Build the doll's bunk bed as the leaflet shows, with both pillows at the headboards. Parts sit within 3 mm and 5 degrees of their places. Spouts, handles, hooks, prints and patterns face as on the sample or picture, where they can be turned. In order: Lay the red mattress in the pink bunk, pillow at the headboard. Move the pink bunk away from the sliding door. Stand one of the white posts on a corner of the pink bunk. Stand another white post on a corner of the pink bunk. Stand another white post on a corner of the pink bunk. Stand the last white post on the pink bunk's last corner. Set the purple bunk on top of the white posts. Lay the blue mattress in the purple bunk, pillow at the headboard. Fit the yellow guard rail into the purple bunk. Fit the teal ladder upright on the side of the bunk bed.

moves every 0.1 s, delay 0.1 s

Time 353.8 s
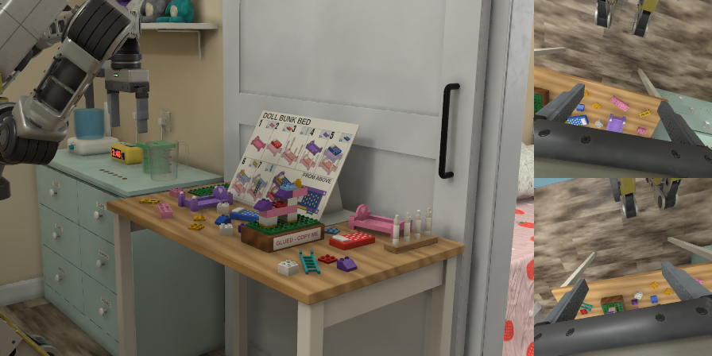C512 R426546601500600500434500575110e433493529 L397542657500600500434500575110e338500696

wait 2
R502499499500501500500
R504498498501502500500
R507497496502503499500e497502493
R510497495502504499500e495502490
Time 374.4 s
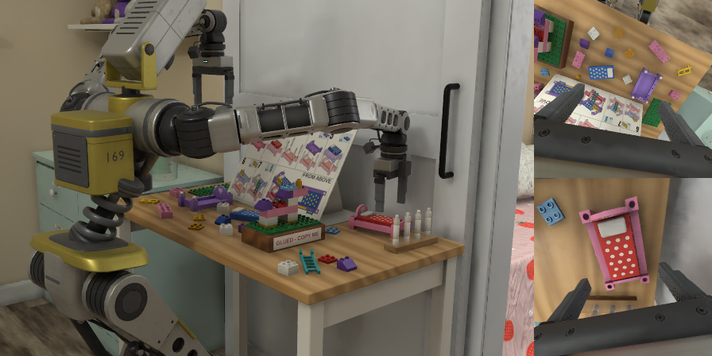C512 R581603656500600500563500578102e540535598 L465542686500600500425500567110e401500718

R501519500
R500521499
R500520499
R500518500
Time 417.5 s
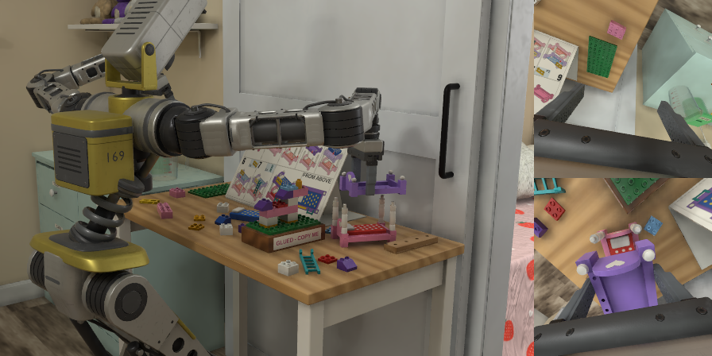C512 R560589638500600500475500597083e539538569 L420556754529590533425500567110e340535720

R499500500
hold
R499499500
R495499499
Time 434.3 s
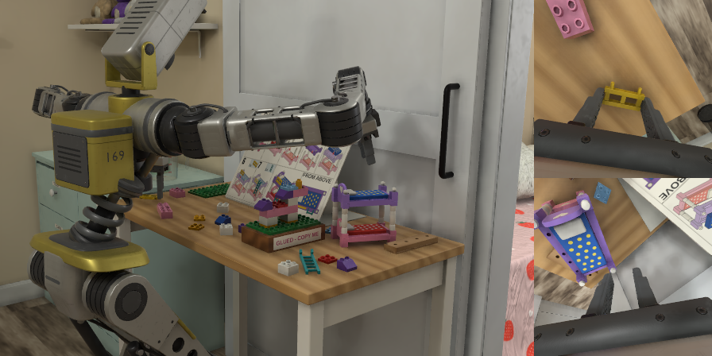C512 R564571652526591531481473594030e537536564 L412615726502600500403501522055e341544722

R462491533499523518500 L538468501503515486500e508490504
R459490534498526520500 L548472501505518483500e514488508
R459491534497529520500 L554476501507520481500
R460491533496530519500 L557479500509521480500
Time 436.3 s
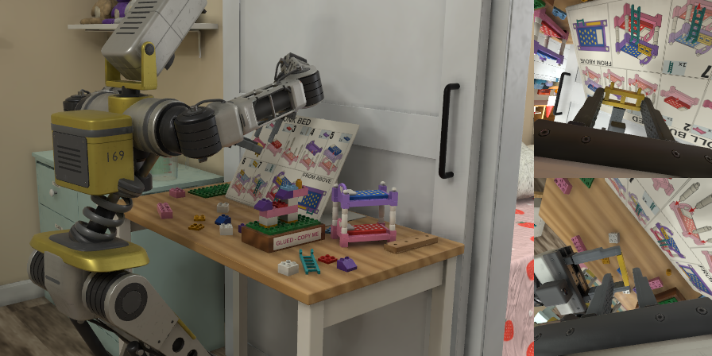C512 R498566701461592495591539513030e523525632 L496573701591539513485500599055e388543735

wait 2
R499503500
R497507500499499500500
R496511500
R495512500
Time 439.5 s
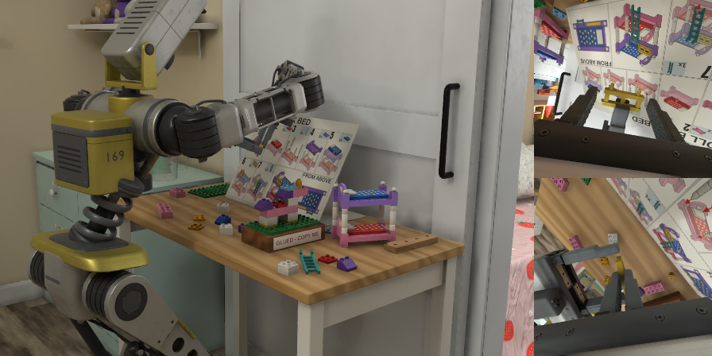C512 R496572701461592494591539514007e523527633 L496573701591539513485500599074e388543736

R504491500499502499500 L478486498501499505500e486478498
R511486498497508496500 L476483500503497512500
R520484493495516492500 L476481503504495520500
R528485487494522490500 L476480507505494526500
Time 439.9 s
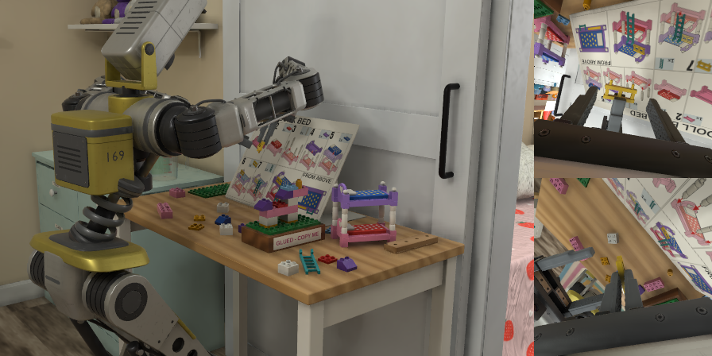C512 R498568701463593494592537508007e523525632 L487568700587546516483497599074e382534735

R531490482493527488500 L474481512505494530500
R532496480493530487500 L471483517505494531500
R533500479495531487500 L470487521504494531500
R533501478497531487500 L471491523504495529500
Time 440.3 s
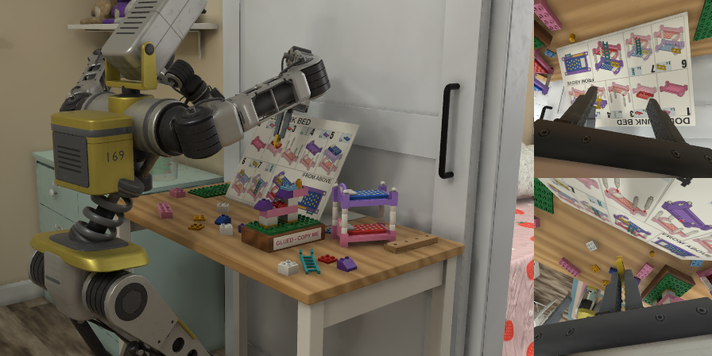C512 R511564694478597497593520469007e526519624 L476560705560575527479482596074e382515729

R533501477498531488500 L477493519502497522500
R531501478498528489500 L484495514501498515500
R526501482499522492500e503491480
R518501487500514494500 L498500503
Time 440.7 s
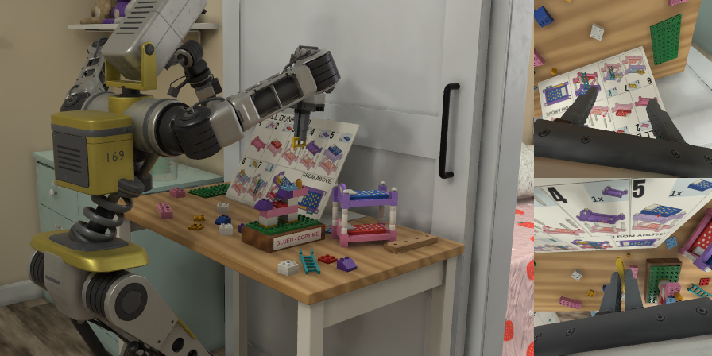C512 R525564685494600500572504431007e530514613 L466556713531590532482473595074e383509727

R508500493500507497500
R502500499
L501500500
hold
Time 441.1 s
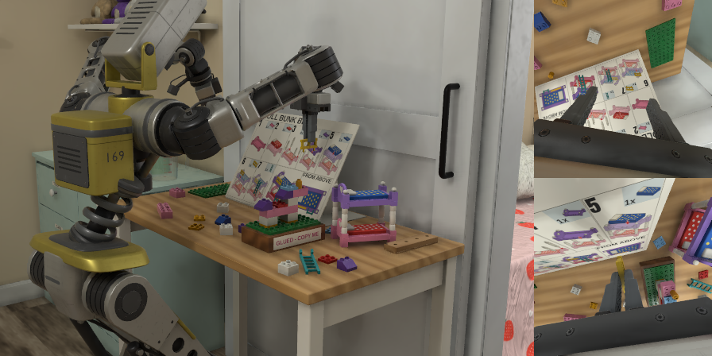C512 R529564681500600500563500422007e530512609 L465556714529590532482472594074e384509726

B500500498
B500500489
B500500474
R501500499 B499500458
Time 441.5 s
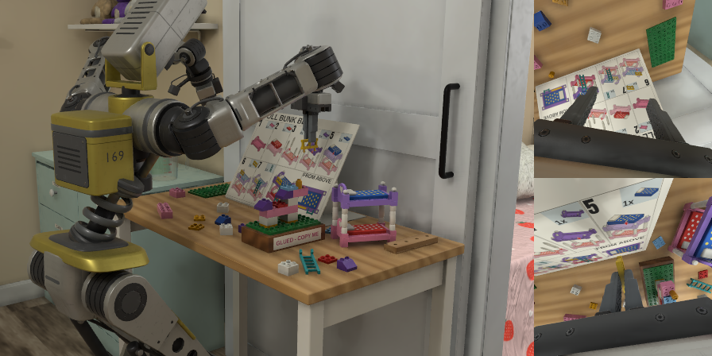C512 R531565679500600500561500421007e530512605 L467556713530590531484472595074e388509728

R501500498 L501500499 B499500445
B499500436
B500500431
B500500430
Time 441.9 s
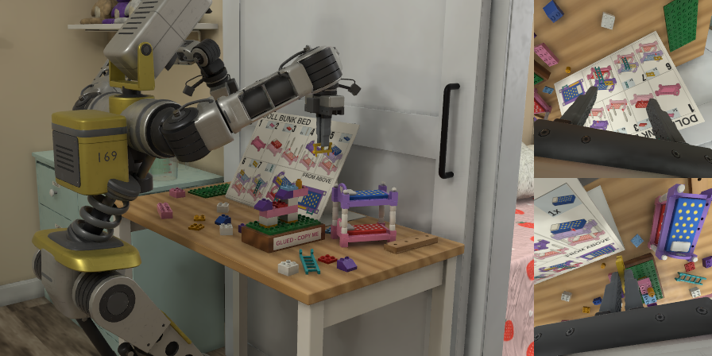C512 R539565661500600500549500413007e528512590 L481556704534590527497472596074e402509730

B499500433
B499500440
B499500451
B500500465
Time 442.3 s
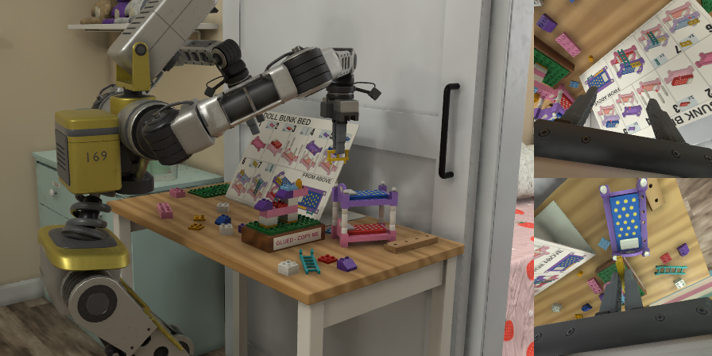C512 R546565634500600500529500404007e519513565 L498556688539590519518472594074e429509730

B500500481
R500500501
R500500502 L499500501
hold
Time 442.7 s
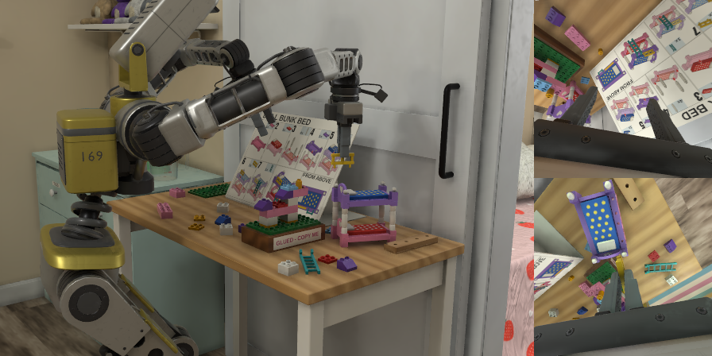C512 R547565627500600500524500403007e517513562 L502556684540590517523472593074e433509730

hold
hold
R505503500
R512507501
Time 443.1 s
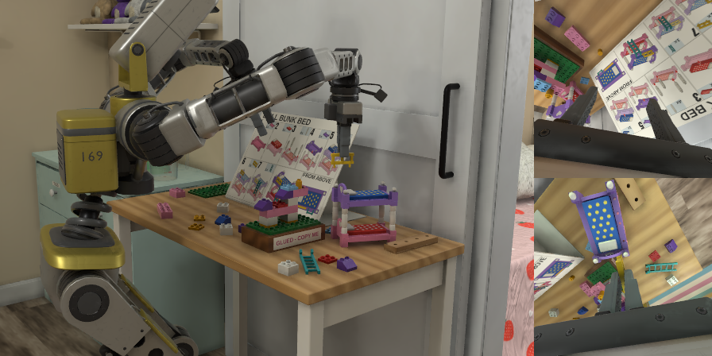C512 R547565628500600500524500403007e517513562 L502556684540590517523472593074e433509730

R521513502
R527518502
R524525501
R517528501
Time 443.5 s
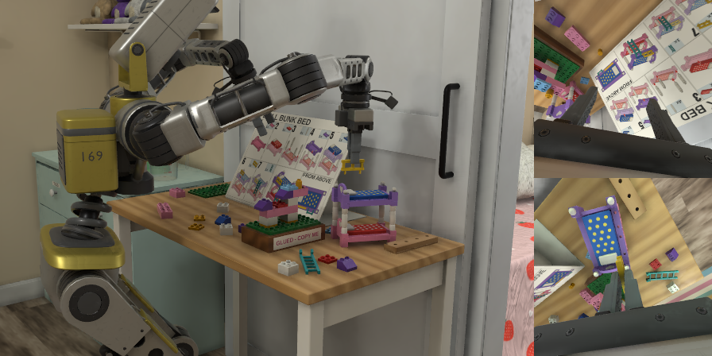C512 R555570629499600500524500403007e519516566 L502556684540590517523472593074e433509730

R509526501
R503521500
R500516500
R500511499
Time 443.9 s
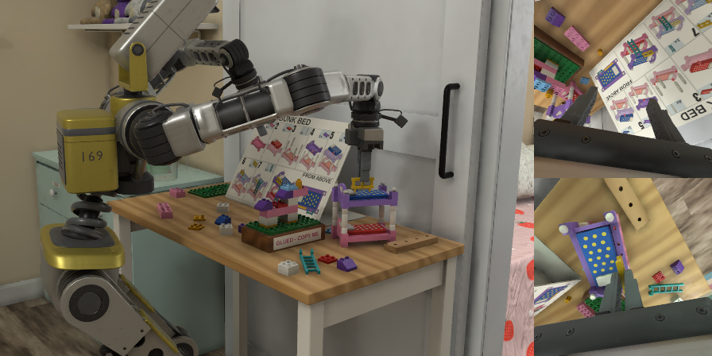C512 R559580629500600500524500403007e521522568 L502556684540590517523472593074e433509730

R500505500
hold
hold
R500502500
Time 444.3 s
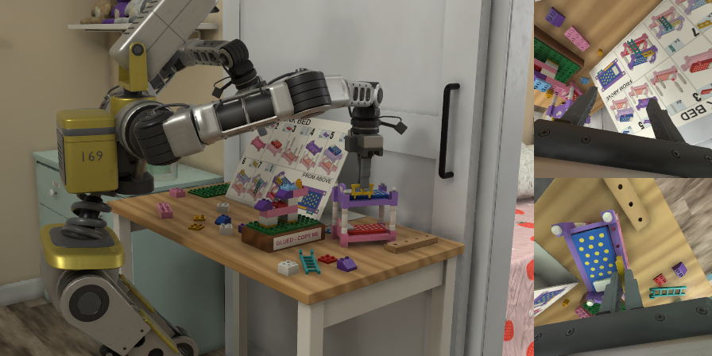C512 R559583629500600500524500403007e522523568 L502556684540590517523472593074e433509730

R501505500
R501507500
R500507500
R499509500
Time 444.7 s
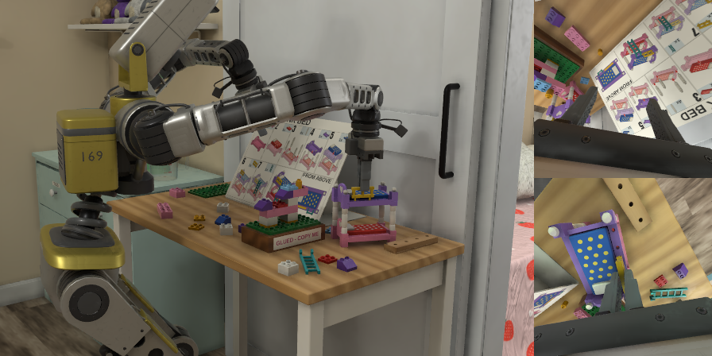C512 R559585629500600500524500403007e522524568 L502556684540590517523472593074e433509730

R500513500
R500513500
R500512500
hold
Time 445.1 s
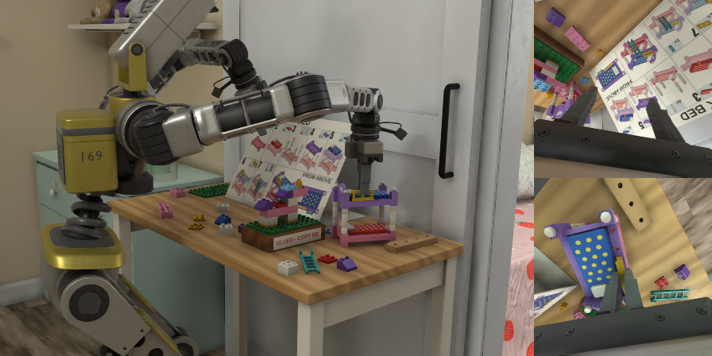C512 R559587629500600500524500403007e522525568 L501556684540590517523472593074e433509730

hold
R499506500 L504501493498498500463
R499501500500501501512 L506501483496495501500
R499500500 L509500469492490501500
R500499500500500500500 L511499459489485501500
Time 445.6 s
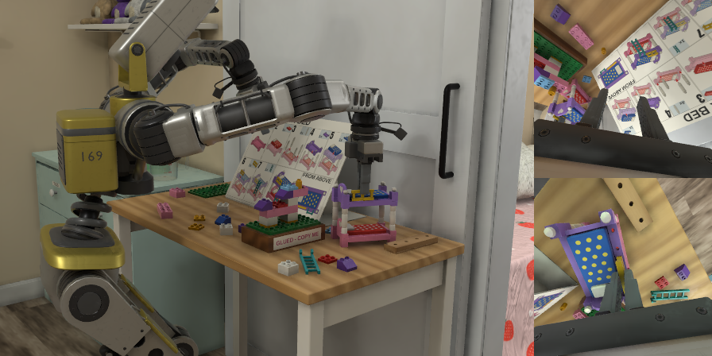C512 R559587629500600500524500403007e522525568 L503557681539591516520475595037e436509728

L513500452487482501500
R500498500 L514501448486481502500e531490466
R500493500 L514500447486479503500e529491464
R500485498 L513500447485478504500e527494464
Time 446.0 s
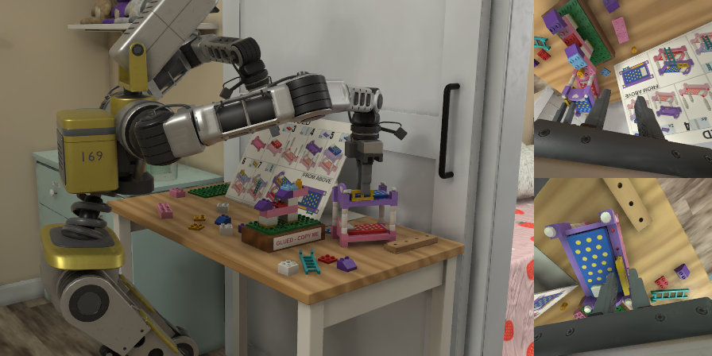C512 R559587629500600500524500403019e522525567 L508557661535593508495493600037e449505716

R500476493 L513500447485477504500
R501470485 L514501447485476505500
R503469472 L513503447485476506500
R504472460 L513506448486475506500
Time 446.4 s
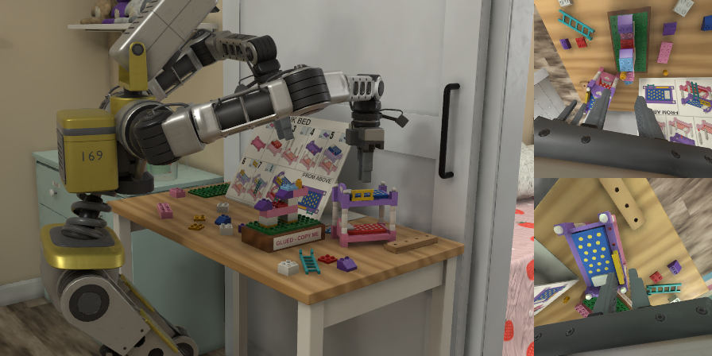C512 R559577626500600500524500403019e521521565 L514557638527596499462512592037e460504700

R504476454e490490466 L513511449486475507500
R504479452 L513517450487475508500
R504482452 L512524454488475509500
R504483451 L511530457488475509500e514518467
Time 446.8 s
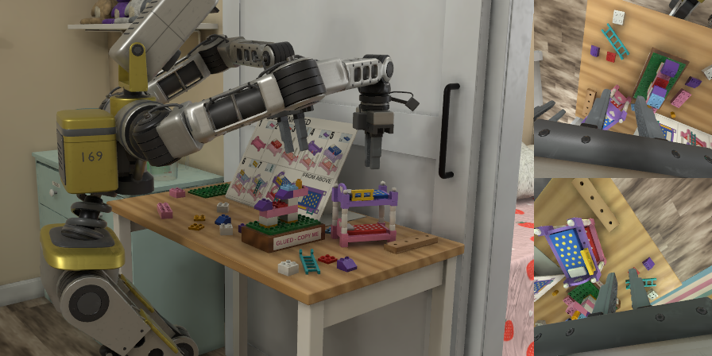C512 R562565605500600501524501403019e516517547 L521562614518597486426523563037e471510679

R505483452 L509537463489476509500
R504484455 L508542469489477510500
R503487465 L506546476490477511500
R502491476 L504549482491478511500
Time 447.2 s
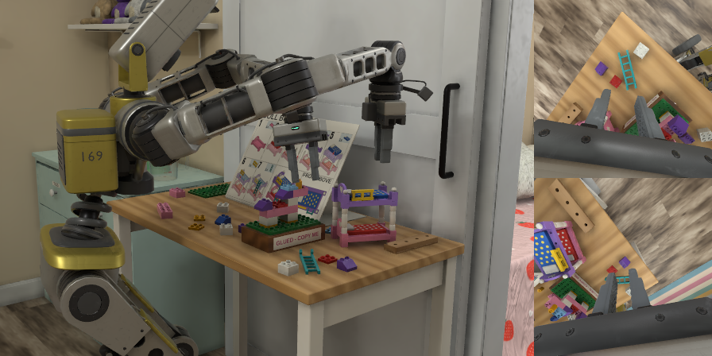C512 R563559587500600501524501403019e512517538 L524576600512597477408519534037e475518671

R502496488 L502550487493480510500
R501499496 L502549491494481509500
L501544494495485508500
L500537497496489506500
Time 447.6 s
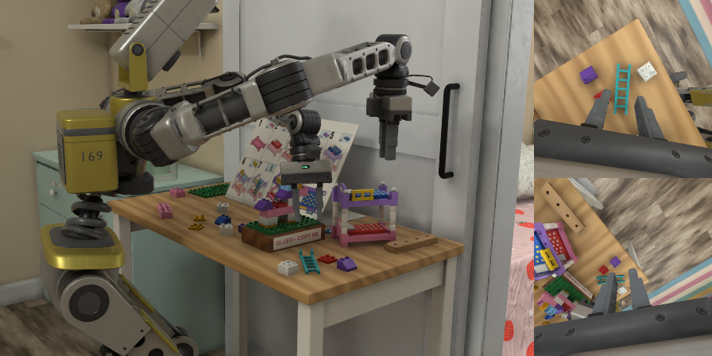C512 R564557580500600500524500403019e511517535 L526597593505595469400506502037e479532667

L500526499498494503500
L500516500499498501500
L500507500
hold
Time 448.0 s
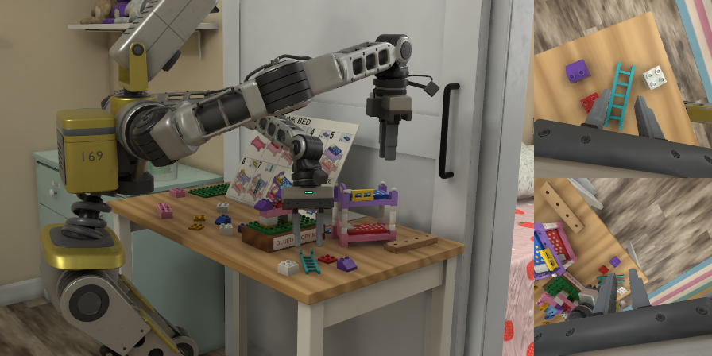C512 R564557580500600500524500403019e511517535 L526610593503594466400500492037e480540666

hold
hold
L501506501
L502512502
L501516502e501514500
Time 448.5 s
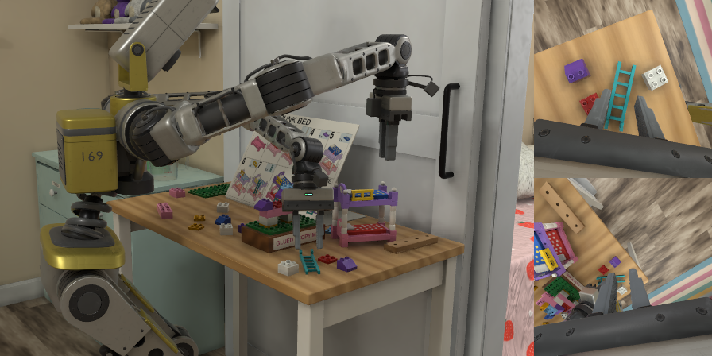C512 R564557580500600500524500403019e511517535 L526612593503594465400500492037e480542666

Re499498500 L501516501501500500500e500516499
L500514500e500514498
L500509499e500510498
L500506500
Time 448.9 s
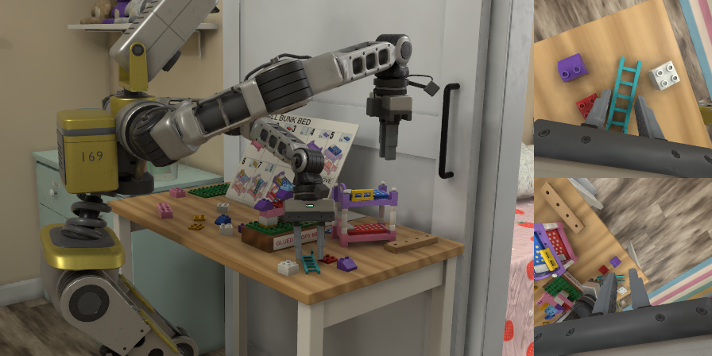C512 R564557581500600500524500403019e511516535 L526617593503594466400500492037e480546665

hold
hold
L500500500500500500463
hold
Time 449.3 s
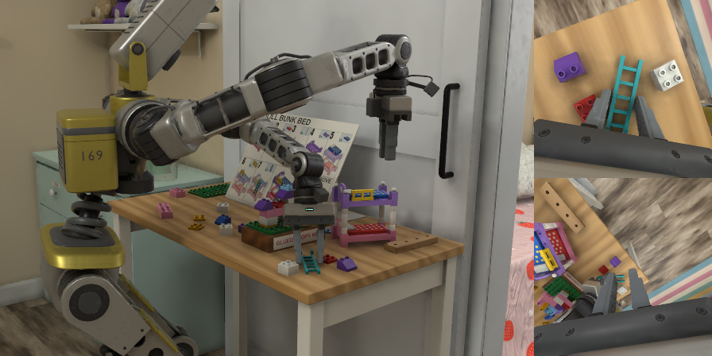C512 R564557580500600500524500403019e511517535 L526619593503594466400500492037e480548665

hold
hold
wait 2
L500492500
R499500501500500499533 L500484500499498501500
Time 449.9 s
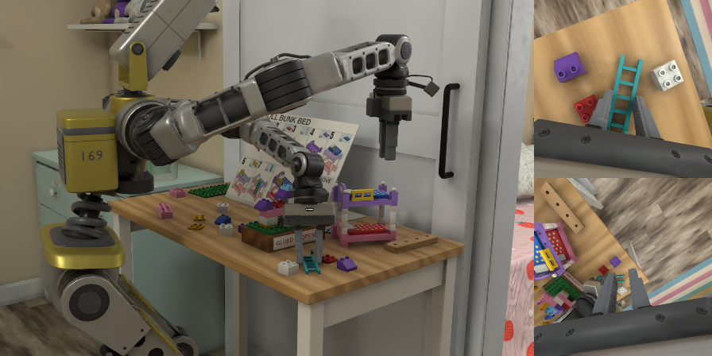C512 R564557580500600500524500403019e511517535 L526619593503594466400500492031e480548665

R497498503500497498500 L504474503495489503500
R495495507501493496500 L507468506492479506500
R491492513503487493500 L511467510489473508500
R487490518503482490500 L513469512487471510500
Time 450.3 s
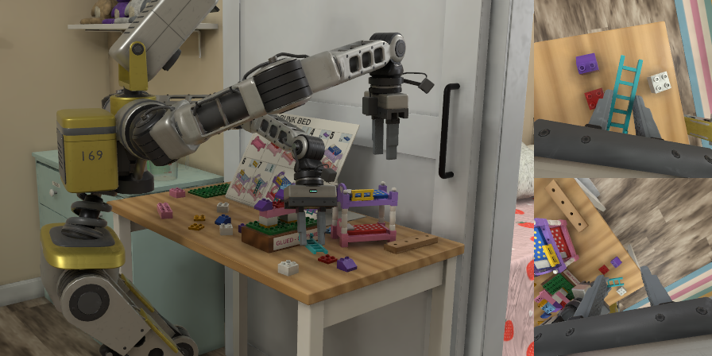C512 R563556583504600502531500405052e510516534 L528607595505591459404493471031e481543670

R486489520502478487500 L515471513486470512500
R486489520502477486500 L515473513486471513500
R487489519501477486500 L515474512485472514500
R488489519500477486500 L515476513485472515500
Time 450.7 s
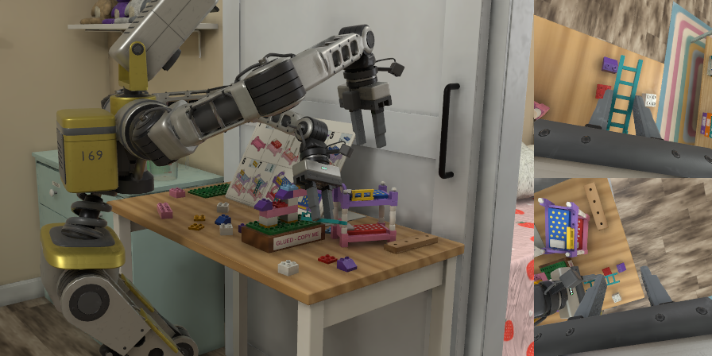C512 R557551591521597509559495419052e507516528 L535595600512583445428469438031e479539682

R488489519499478485500 L515476513484473516500
R487489518498479485500 L515476513484475517500
R488489518497479484500 L514477513484476518500
R488489518496479484500e494496496 L515477514483476519500
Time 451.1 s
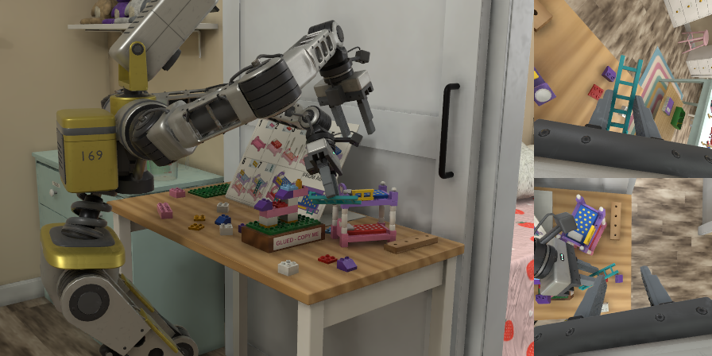C512 R551546599539591517579477443052e504517525 L541584606517571432466439428031e478538690

R488489519495480484500 L515477514482477520500e496501514
R488489520494480483500 L515477514482479521500e496499511
R488489522493481482500 L515476514482480522500e496501510
R489491522493482482500 L515476515482481522500
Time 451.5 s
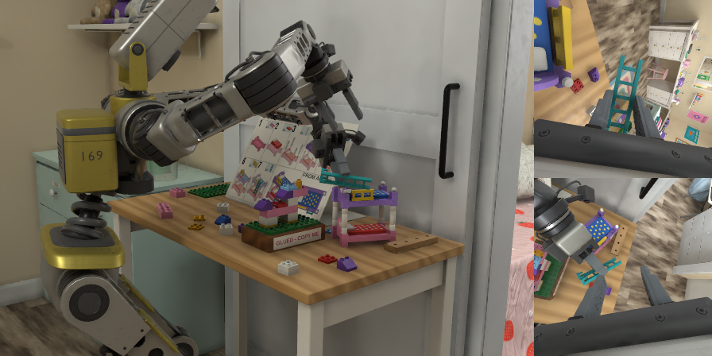C512 R546541607554580524583453471052e503515525 L547574612522557421511418443031e476538696

R492495525492483483500 L516475516481483523500
R498500525492485484500 L517474516481484523500
R505506519494490489500 L517473517481485524500
R510510510497495495500 L516473517482487523500
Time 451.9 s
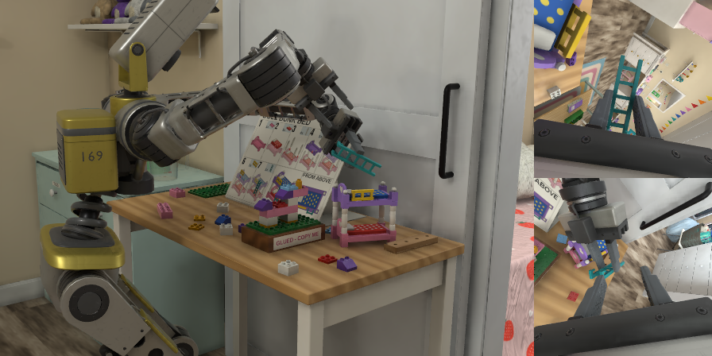C512 R544540618567568530572430497052e505512530 L555562620527540413555419480031e475540699

R510510505 L513478513486490518500
R507507503 L509486509491494511500
R503503501 L505493505495497505500
R501501500
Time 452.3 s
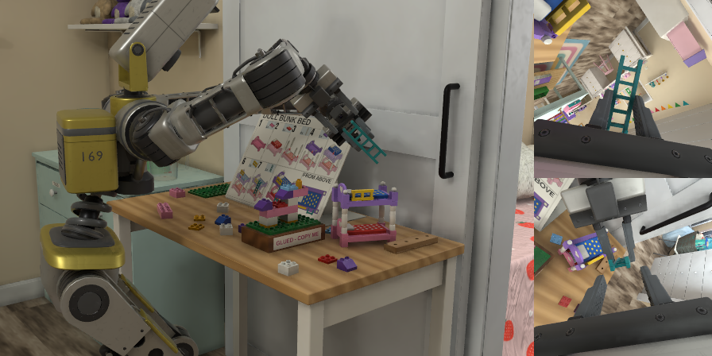C512 R547543619567567531571430498052e506513531 L559555624530532410570429498031e475540699

hold
hold
R504503501500500499500
R508507503
R512511505 L500500500
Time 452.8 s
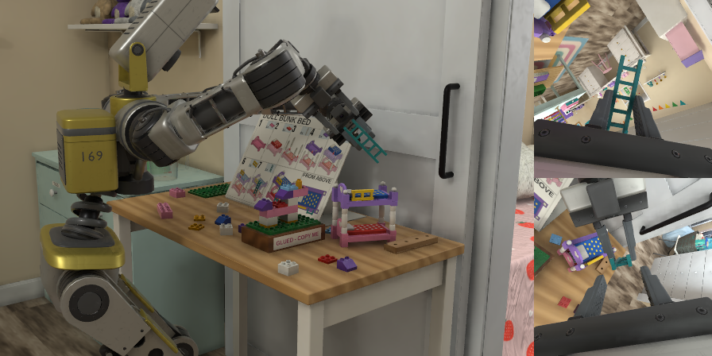C512 R548544620568567531571429498052e506513531 L559555624530531410570429499031e475541699

R513512506
R510509504499501499500
R505505503
R502501501500500500500
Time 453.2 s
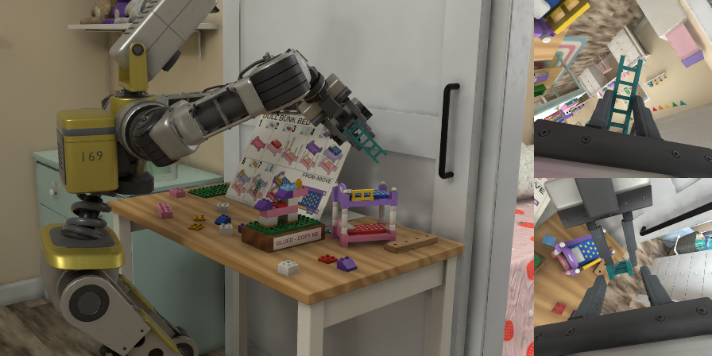C512 R552548622568567530570429498052e509515533 L559555624530531410570429498031e475540699

hold
hold
R499500500500500500460
R499500500500500500460
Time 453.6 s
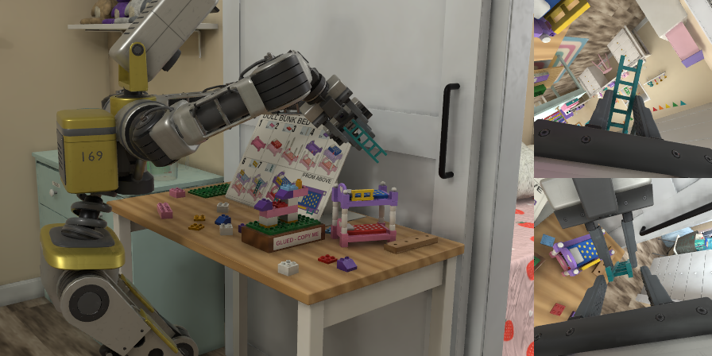C512 R553549622568567530570429499052e509515534 L559555624530531410570429498031e475540699

R500500500500500500460
R501500500500500500490
R500500500500500500490e498497500
R500500500500500500490
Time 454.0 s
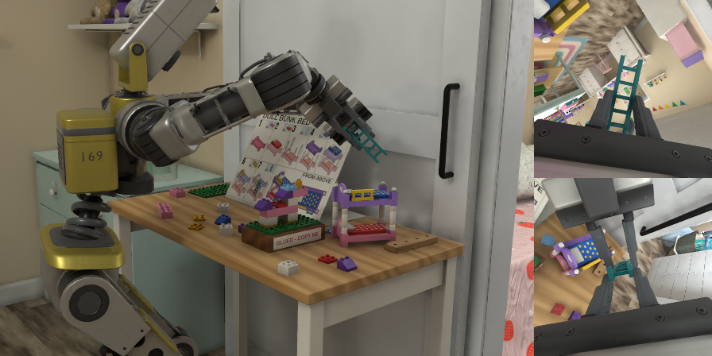C512 R553549622568567530570429499031e509515534 L559555624530531410570429499031e475540699

hold
hold
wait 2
L500500500500500500519
hold
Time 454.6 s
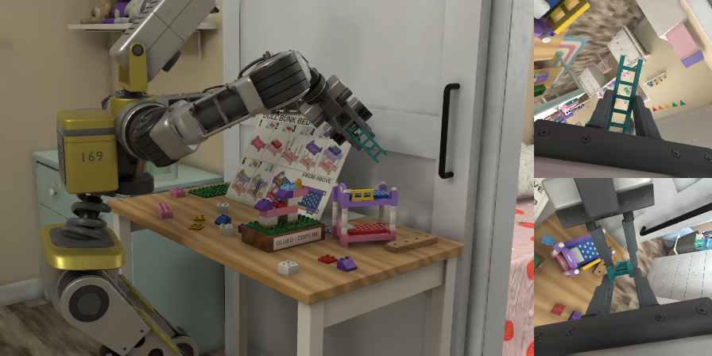C512 R553549622568567530570429499031e508514534 L559555624530531410570429499031e475541699

hold
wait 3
L499499503
L497497509
R497497499 L494492517502500501500
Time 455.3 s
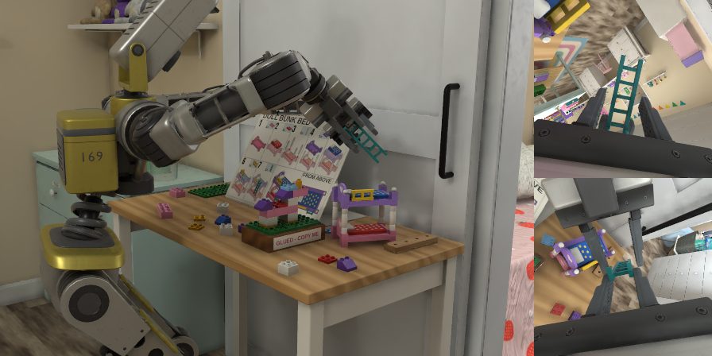C512 R553549622568567530570429499031e508514534 L559555625530531410570429499050e474540700

R492493496500500502500 L491487523505501502500
R497498495499499506500 L485482526511501504500
R510514495497497511500 L476479526518500506500
R520526498496496515500 L465481523525500507500
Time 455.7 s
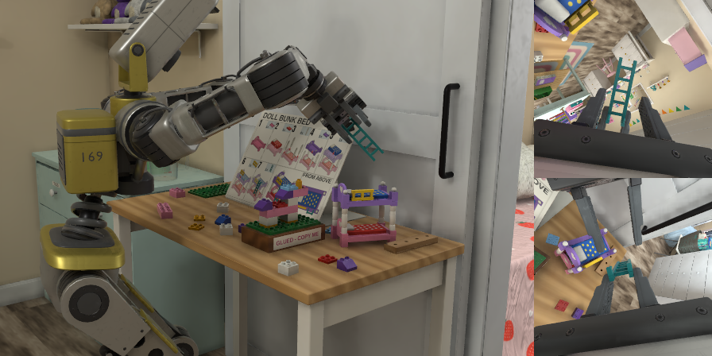C512 R551547621565569530573431499031e508514533 L555550634528540413572431492050e471534705

R522528500495496517500 L457487519528500509500
R521526501495496517500 L454494522530500510500
R520526501496495517500 L457498530531500510500
R519526501496495517500 L466501541531501510500
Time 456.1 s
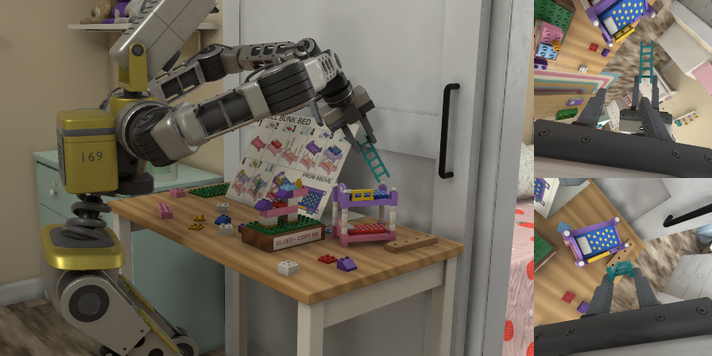C512 R561560621542586528588454510031e514519539 L535544645520577439581452466050e458508708

R519526502496496516500 L477504549531501510500e489473486
R518527503496496516500 L487512551530500510500
R518528503495496517500 L492523546528500509500
R516530504496495517500 L495530533523501508500
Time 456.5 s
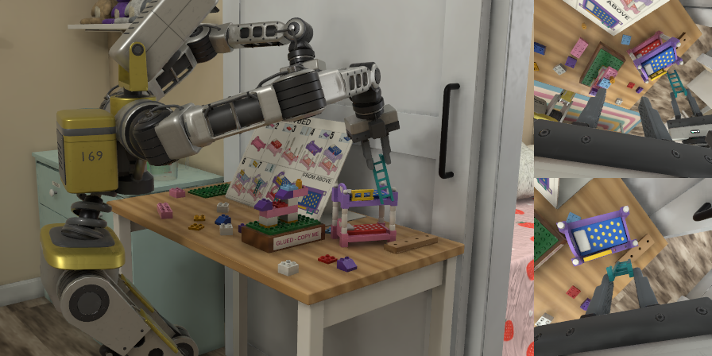C512 R568570621520595525595475517031e518522547 L526545663509596473586479453050e455500704

R513533506496496516500 L498529519516501506500
R507532507497497511500 L499520507510500503500
R502528508499498505500 L500509502
R499521506500500501500
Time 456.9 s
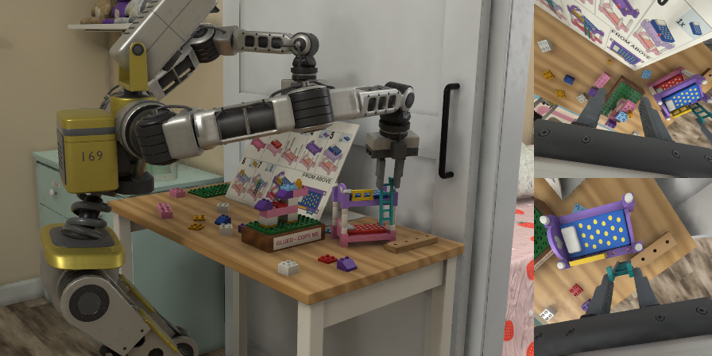C512 R573585625496598519597499524031e524532564 L525557672500600499587499450050e458501700

R499515505 L500500499
R500509503
R500504501
hold
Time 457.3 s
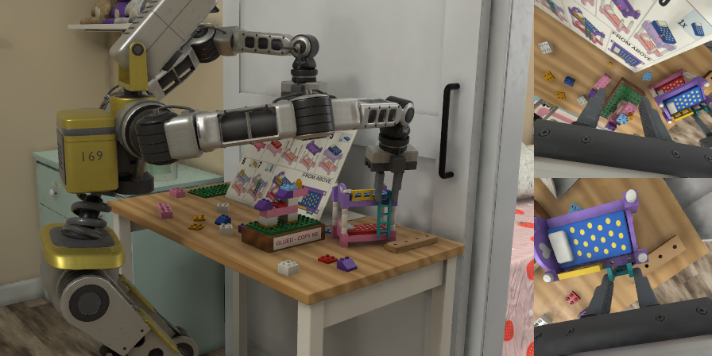C512 R573591626496598519597500524031e524534565 L525557672501600499587499450050e458501700

hold
R501501501
R501502502499500500500
R500503502
R500504502
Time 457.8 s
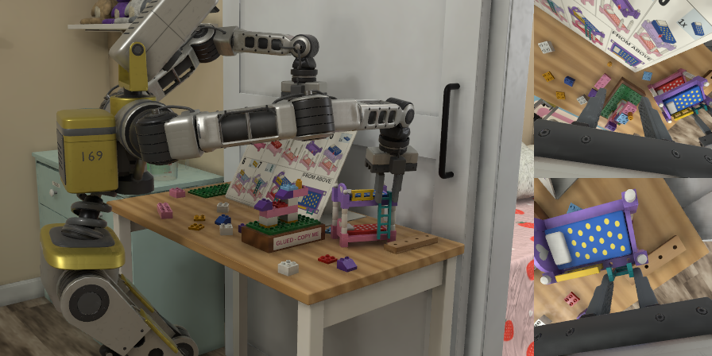C512 R573591627496598519597500524031e524534566 L525557672501600499587499450050e458501700

R500505502
R500506501
R500508500
R500510500
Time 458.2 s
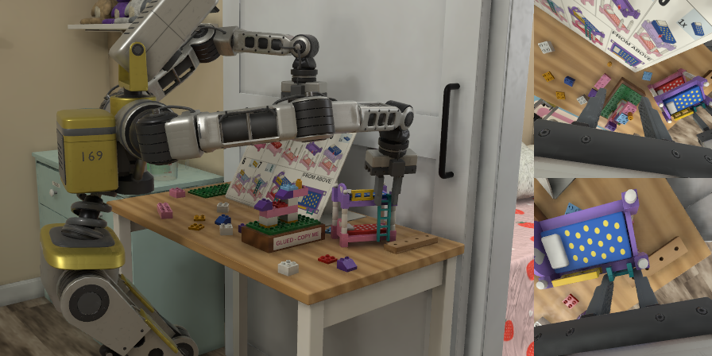C512 R573593628496598518597500524031e524535567 L525557672501600499587499450050e458501700

R500511500
R500510500
R500508500
hold
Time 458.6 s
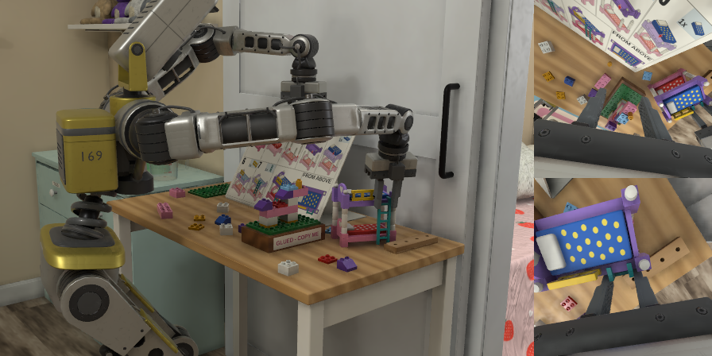C512 R573595628496598519597499524031e524536566 L525557672501600499587499450050e458501700

hold
R500504499
R500500499498500501510
R500499499498500501508
Re499495501
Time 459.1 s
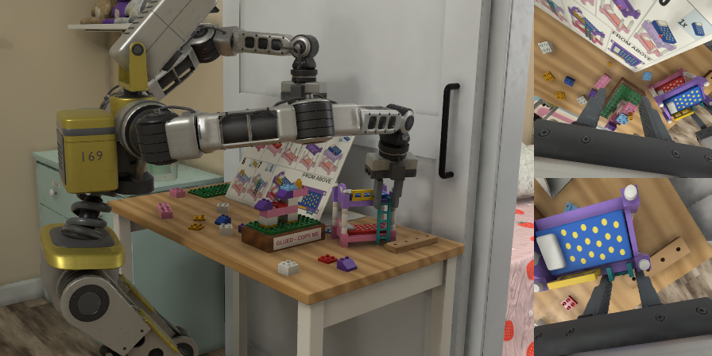C512 R573595627495598518597500524041e524536567 L525557672501600499587499450050e458501700

R500499500500500499500
R500500500
hold
R500499499
